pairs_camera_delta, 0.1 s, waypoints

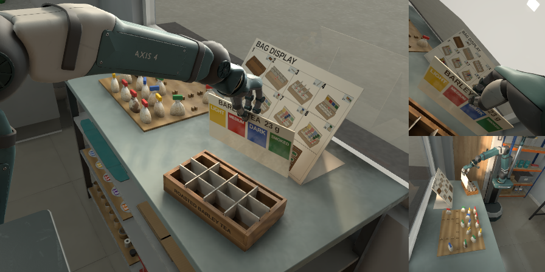R 101 -52 803, 14 72 68, 67 -58 47, 0, tips 14 38 124, 21 52 125, 4 52 125. Base. Camera 642, 5 -82 -57

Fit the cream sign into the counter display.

position x=+0 y=+0 z=+0 rotation rx=+0.0 ry=-0.1 rz=+0.0 thumb thumb_x=+0 thumb_y=+7 thumb_z=-2 index index_x=-1 index_y=-4 index_z=-2 middle middle_x=+0 middle_y=-2 middle_z=-1 | base forward=-14 left=+0 turn_left=-0.1
